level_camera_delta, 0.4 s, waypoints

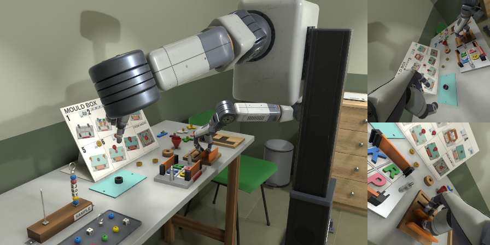R 93 528 1295, 13 97 23, -88 0 48, 16, tips 15 31 125, 24 62 125, 6 62 125, -10 41 66, -22 39 60. L -197 342 964, -17 98 10, 3 11 -99, 27, tips 16 -18 124, 15 -76 126, 6 -43 74, -9 -40 66, -21 -39 60. Base. Camera 574, 0 30 95, 100 -1 0

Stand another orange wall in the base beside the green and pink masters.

R500505500500500500494t500506500i500497501m500495500r500500499l501500500 L500500500t500499500i500500500m500500500r500500500l500500500 B500500500
